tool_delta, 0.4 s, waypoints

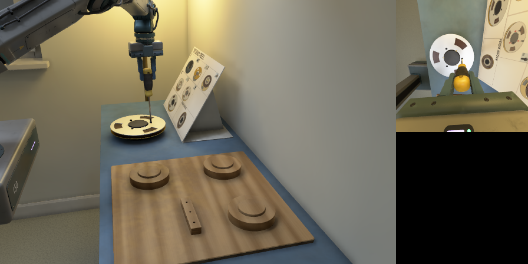R -179 301 1196, 1 100 0, 93 -1 36, 31. Base. Camera 1320, 0 40 92, 100 0 0

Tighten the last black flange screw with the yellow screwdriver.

R502501504500501611490 B500500500
